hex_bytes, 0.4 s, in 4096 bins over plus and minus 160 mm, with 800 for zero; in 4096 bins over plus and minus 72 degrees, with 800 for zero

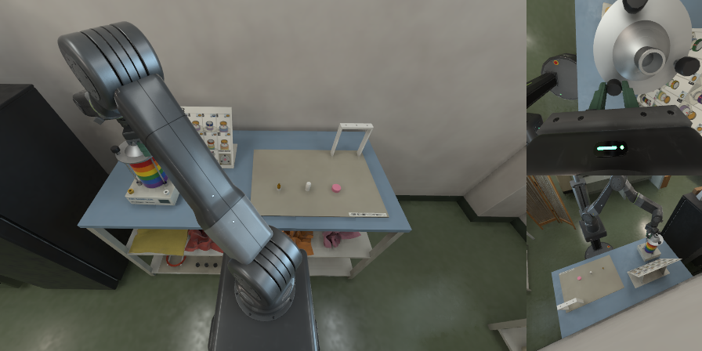R -429 534 584, 0 100 0, -25 0 97, 28. Base. Head 1 49. Camera 1571, 0 76 65, 100 0 0

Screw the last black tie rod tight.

8077F88018017FBD5EFED800800800800800
